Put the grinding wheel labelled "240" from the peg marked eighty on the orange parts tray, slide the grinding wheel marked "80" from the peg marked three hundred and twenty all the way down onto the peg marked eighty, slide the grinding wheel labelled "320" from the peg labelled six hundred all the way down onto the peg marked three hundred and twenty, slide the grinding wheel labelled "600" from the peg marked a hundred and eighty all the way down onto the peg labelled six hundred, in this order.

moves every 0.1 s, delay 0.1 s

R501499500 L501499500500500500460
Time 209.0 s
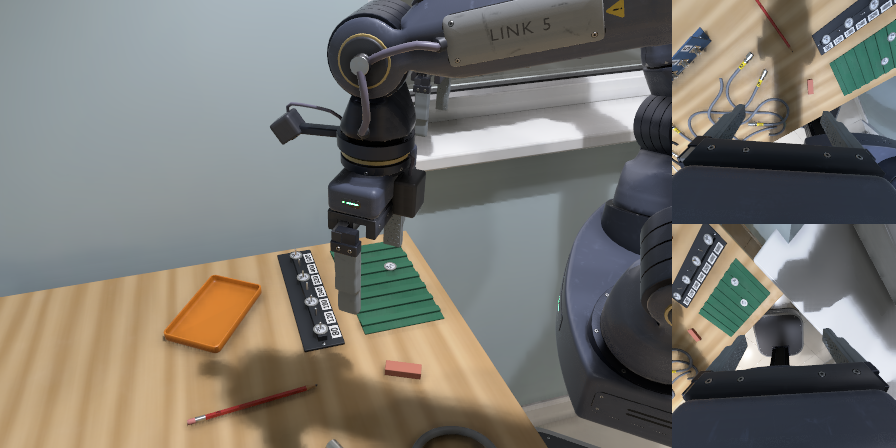C533 R536590471500600500542500591110e611509480 L506588367500600500542500591110e577508341

L500503504500498500460
L498509509500495500460
L494517518500491500500
L490525526500487500460
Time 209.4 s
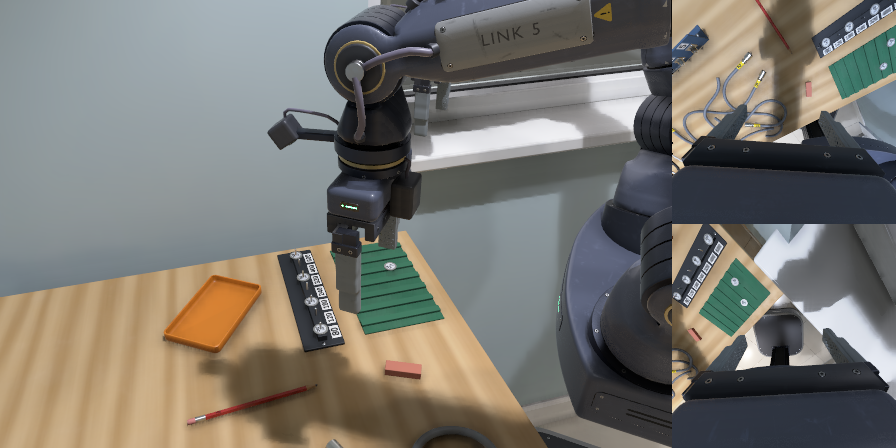C533 R536590471500600500542500591110e611509480 L504592370500600500535500593090e573508343

L488531532500484500460
L487533534500482501460
L486535536500481501467
L485536537500481500500
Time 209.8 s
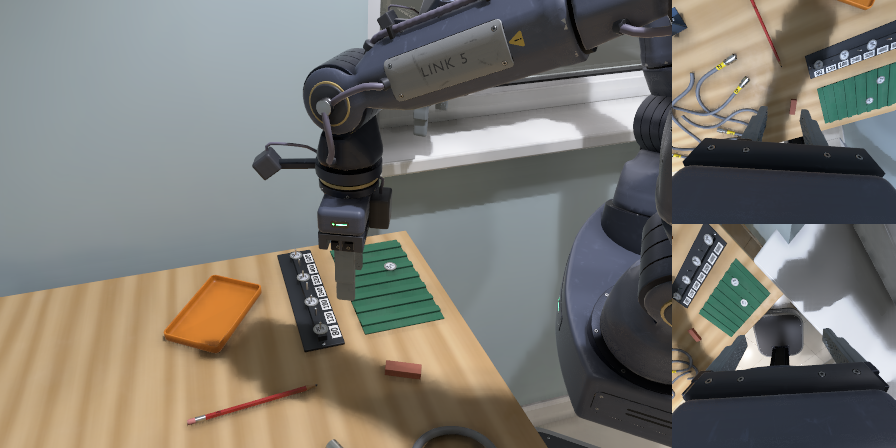C533 R536590471500600500542500591110e611509480 L499606385500600500511500599032e559511350

L485536536501481500500
L486536535501481501500
L488537532500483501500
L490539528500485501500
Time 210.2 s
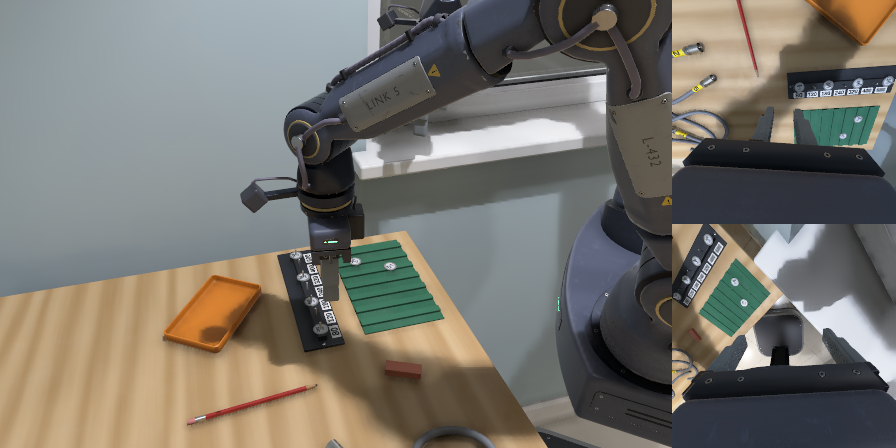C533 R536590471500600500542500591110e611509480 L492622399501600500484501599028e544517363

L493537519501490501500
L497531508501495501500
L500522501
L501511499500500500500
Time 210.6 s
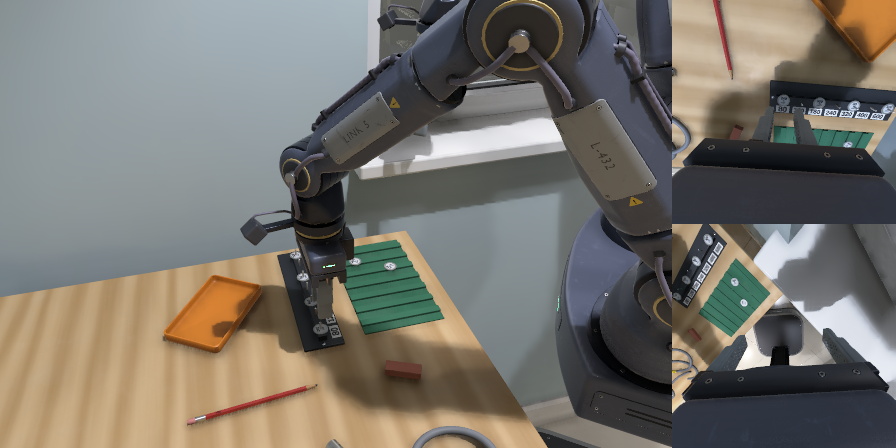C533 R536590471500600500542500591110e611509480 L490635404500600500474500597028e537523370

L501504500
L501501500
L501500500
hold
